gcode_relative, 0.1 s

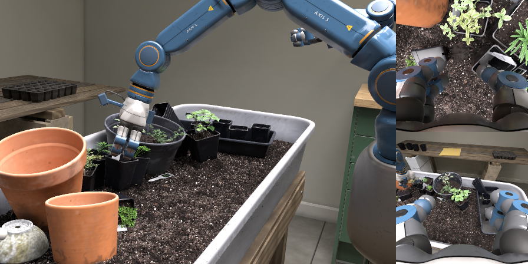R 449 146 406, 55 77 -31, 81 -59 -4, 78, tips 0 -51 116, 15 49 117, -15 49 117. L 357 668 143, -1 31 -95, 98 -20 -7, 42, tips 0 33 116, 15 -32 118, -15 -31 118. Camera -673 929 455, 89 -39 -25, -39 -92 6

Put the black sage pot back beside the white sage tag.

T1 G91 G1 X0.0 Y0.0 Z0.0 A0.0 B0.0 C0.0 S78.5
T2 G91 G1 X1.5 Y-1.6 Z0.0 A-1.0 B-0.5 C2.3 S19.7
T2 M100 (thumb) 0.0 -3.4 0.0
T2 M100 (index) 0.0 3.7 0.1
T2 M100 (middle) 0.0 3.2 0.1
